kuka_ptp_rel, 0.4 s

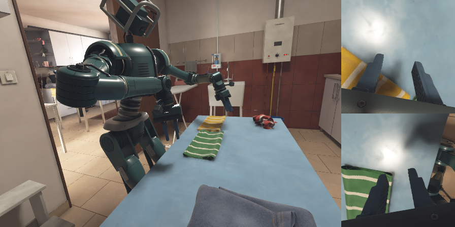R joints 70 59 -92 139 -118 84 -29, 312 -193 911, 13 1 -99, -93 -35 -13, 31. L joints 45 58 -55 112 51 -79 76, 484 278 910, 38 1 -92, 44 -88 17, 44. Torso joints 433. Base. Camera 574 -763 1172, -40 88 -25, 91 40 -8

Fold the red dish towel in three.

L: PTP_REL {A1 0.94, A2 -2.17, A3 -1.94, A4 -10.62, A5 -3.63, A6 10.00, A7 -17.13}
